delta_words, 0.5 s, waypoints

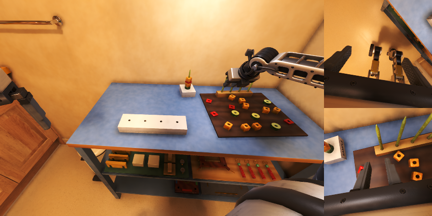R 330 314 542, 0 79 62, 100 0 1, 30. L -310 205 160, 0 100 0, 90 0 44, 110. Camera 1258, 0 65 76, 100 0 0

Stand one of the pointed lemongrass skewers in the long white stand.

R right 15 down 35 away 44 tipaway 0 L right 0
